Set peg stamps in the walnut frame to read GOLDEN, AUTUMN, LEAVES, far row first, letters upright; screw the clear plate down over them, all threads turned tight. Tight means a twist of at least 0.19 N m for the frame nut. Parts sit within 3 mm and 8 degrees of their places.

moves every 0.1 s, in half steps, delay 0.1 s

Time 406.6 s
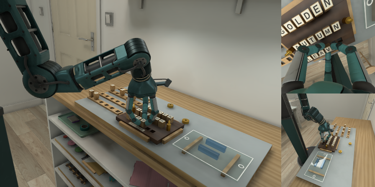C522 R504585399509599493481495402020t500480653i515509652m484509652e433548383

Rt500496500i503502500m497502500
Rt500498500i503502500m497502500
Ri503502500
hold
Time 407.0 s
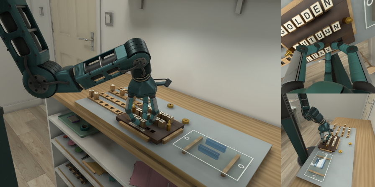C522 R504585399509599493481495402026t500477653i518510652m482511652e433548383

R498498499
R498488499
R499476502
R495462515m499500500
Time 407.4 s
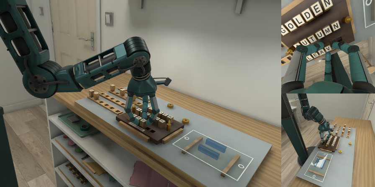C522 R504584399509599493481495402029t500477653i520511652m481511652e433548383

R486458533t500502500i499499501m501499500
R474466559t500503499i498499499m504498499
R463480583498502499500t500506498i493496497m508495497
R458492594t500501500i498499500m501499500
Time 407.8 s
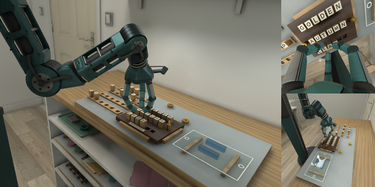C522 R500576408510599493481495402025t500479652i518511652m482510652e434548386

R456498598498502499500t500499501i501500501m498501501
R458500598
R459500596501502498500
R457500596501504498500
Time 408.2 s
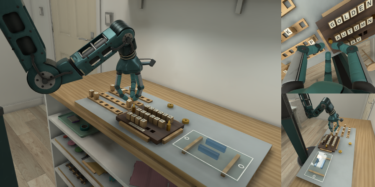C522 R491576429510599491479493402024t500480653i517510652m482510652e429549392

R457500596
R458498598500502500500
R458500598499502498500
R457500596
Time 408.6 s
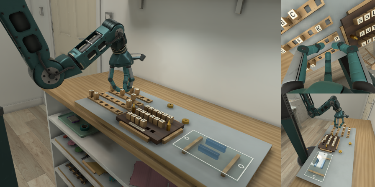C522 R482576449511599490477493403024t500480653i518510652m482510652e427548399

R457500596
R457500596500502500500
R460504594
R462510587501502498500
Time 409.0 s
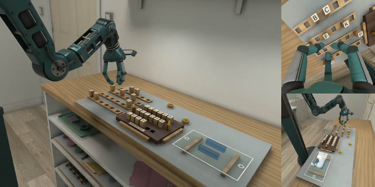C522 R473576470511599489475492403024t500479653i518510652m482510652e427546410

R468518572501502498500
R481524544
R492524519500500500500
R499514504
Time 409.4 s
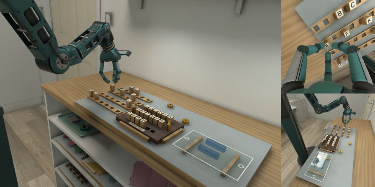C522 R468580483512599488474491404024t500479653i518510652m482510652e426543418

R500504500501500498500
hold
hold
R500512500
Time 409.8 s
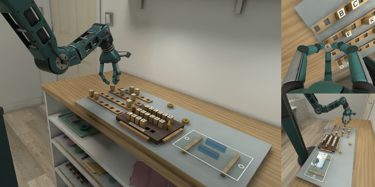C522 R468581483513598488474491404024t500479653i518510652m482510652e425543418

R500522500
R499522498499502502500
R500516500
R500510500
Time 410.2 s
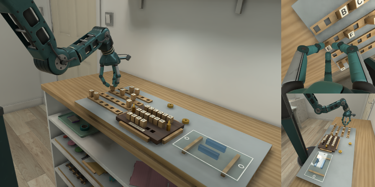C522 R468585483512598487474491404024t500479653i518510652m482510652e425543417

hold
hold
Rt500503500i498499500m502499500
Rt500505500i496498500m504498500
Rt500505500m504497500
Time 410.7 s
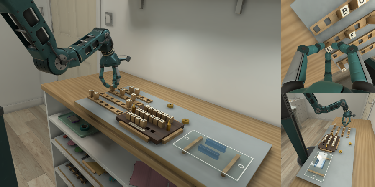C522 R468586483512598487473491404023t500481653i517510652m483510653e425543417

Ri496498500m502499500
Rt500503498i497498498m504498498
Rt500506496i493496495m508495495
R500498500t500509495i489494494m512493493
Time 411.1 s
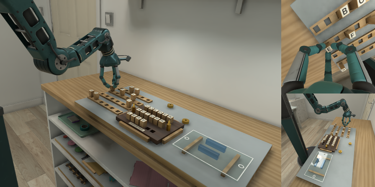C522 R468586483512598487473491404019t500483653i516509652m484509653e425543417

R500486500
R501470498i491495496
R504450493
R510438482502498501500
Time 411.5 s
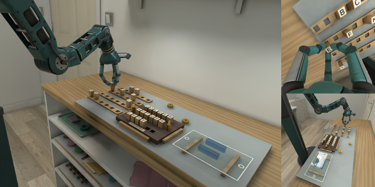C522 R468582483512598488473491404017t500483652i515508651m485509652e425543418

R521440456
R531454432
R541474412
R546488401499500502500
